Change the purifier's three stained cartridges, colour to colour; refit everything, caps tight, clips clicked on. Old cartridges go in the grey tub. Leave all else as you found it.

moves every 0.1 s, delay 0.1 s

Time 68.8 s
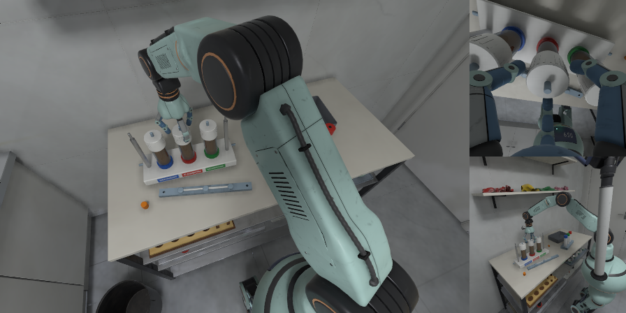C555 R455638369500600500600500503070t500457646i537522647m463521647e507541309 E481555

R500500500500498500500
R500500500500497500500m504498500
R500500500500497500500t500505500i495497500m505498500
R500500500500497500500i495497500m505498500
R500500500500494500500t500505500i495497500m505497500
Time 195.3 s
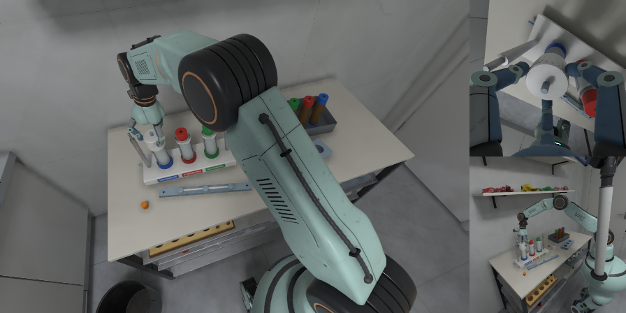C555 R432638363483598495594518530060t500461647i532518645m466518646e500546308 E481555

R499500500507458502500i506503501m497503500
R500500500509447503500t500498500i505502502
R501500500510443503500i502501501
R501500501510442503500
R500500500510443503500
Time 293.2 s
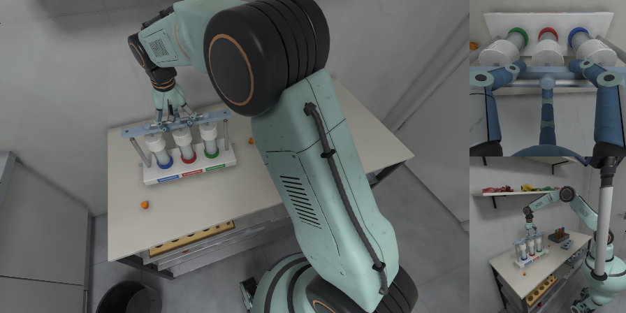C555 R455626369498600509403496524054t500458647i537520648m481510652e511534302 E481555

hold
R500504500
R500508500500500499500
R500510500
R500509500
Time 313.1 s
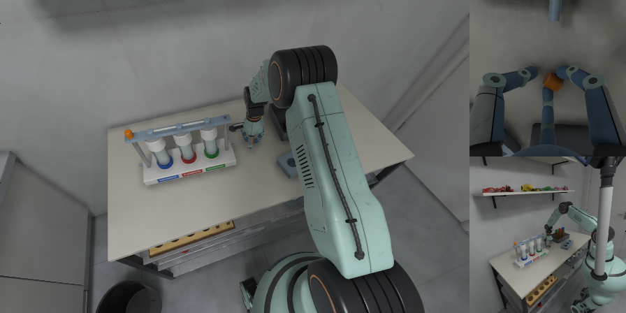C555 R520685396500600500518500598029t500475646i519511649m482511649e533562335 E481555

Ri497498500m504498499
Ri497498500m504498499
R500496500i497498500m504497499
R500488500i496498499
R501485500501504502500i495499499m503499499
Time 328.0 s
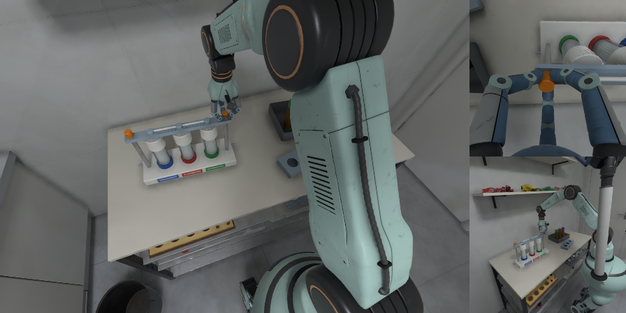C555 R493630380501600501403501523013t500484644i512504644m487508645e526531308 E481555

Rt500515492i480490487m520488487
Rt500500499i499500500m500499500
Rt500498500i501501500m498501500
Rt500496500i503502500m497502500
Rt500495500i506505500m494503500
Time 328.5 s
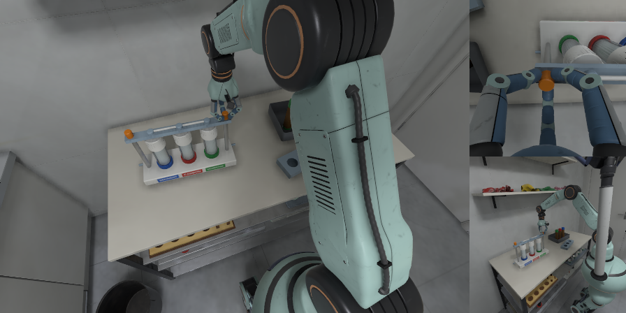C555 R493629380501600501403501523020t500481645i515506645m485509646e526531308 E481555

Rt500493501i507507500m493503500
Rt500496501i506506501m495503501
Rt500498501i503504501
hold
hold
R500488500t500493500i506503500m494503500
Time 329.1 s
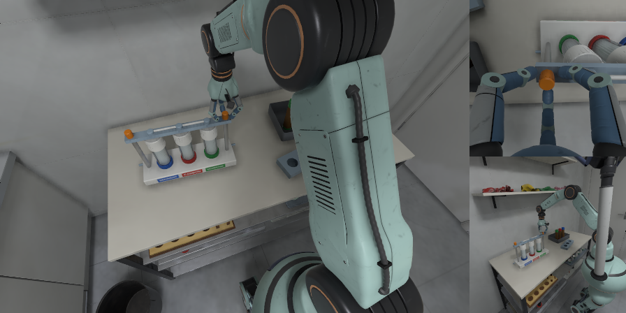C555 R493629380501600501403501523034t500475646i522513646m479513647e526531308 E481555

R501476498t500481500i516509500m483509500
R505474488t500473500i523513500m476513500
R511477475t500479500
R517476462i512507500
R521475452i505503500
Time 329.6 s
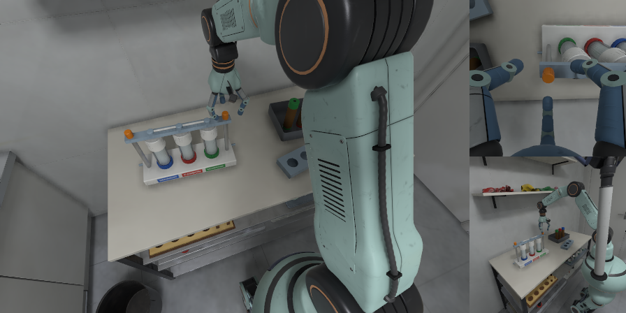C555 R496617373501600501403501523084t500449646i543525646m457525647e532521296 E481555

R522476448
R522478449499500500500
R520481455
R516485465
R508492481
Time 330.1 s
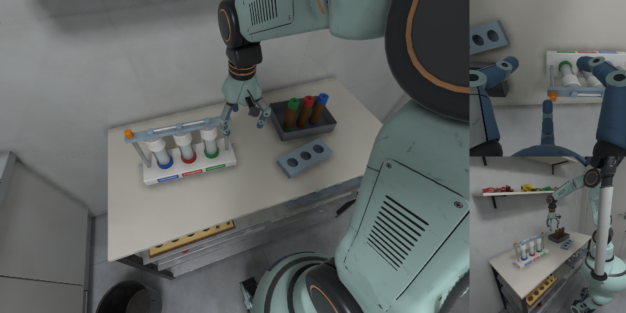C555 R508606347500600502403500523090t500447646i546526646m454526647e543510272 E481555

R502498494
R500500500
R500500501
hold
hold
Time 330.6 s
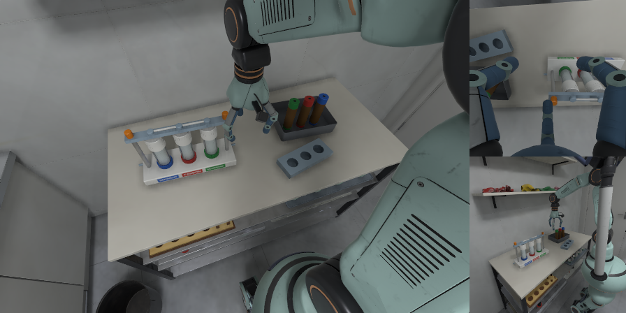C555 R509604344501600501403500523090t500447646i546526646m454526647e544510271 E481555

hold
hold
hold
hold
hold
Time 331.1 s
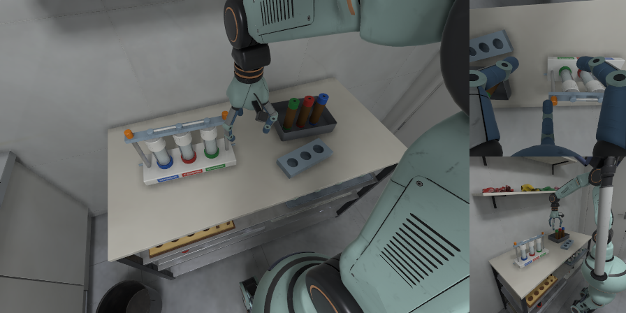C555 R509604344501600501403501523090t500447646i546526646m454526647e544510271 E481555

hold
hold
hold
hold
hold
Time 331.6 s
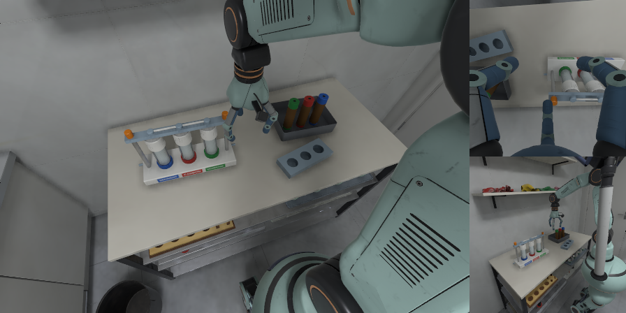C555 R509604344501600501403501523090t500447646i546526646m454526647e544510271 E481555

done
